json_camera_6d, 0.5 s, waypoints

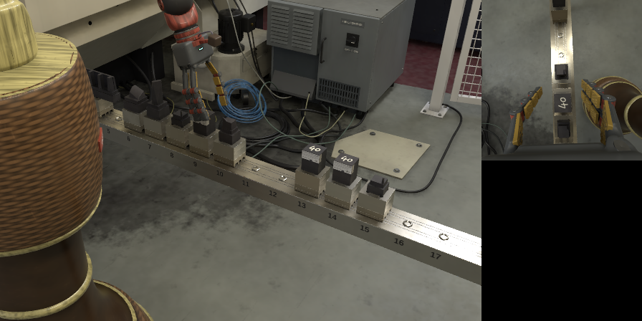R -73 -136 1379, 29 89 36, -55 46 -70, 88. Base. Camera 1378, 0 -84 -55
{"arm": {"position": [-0.073, -0.136, 1.379], "rotation": [0.783, -0.009, -0.622, -0.549, 0.462, -0.697], "gripper": 0.088}, "base": [0.000, 0.000, 0.000]}

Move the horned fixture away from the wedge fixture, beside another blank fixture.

{"arm": {"position": [-0.029, -0.110, 1.361], "rotation": [0.776, -0.011, -0.630, -0.556, 0.458, -0.694], "gripper": 0.088}, "base": [0.000, 0.000, 0.000]}
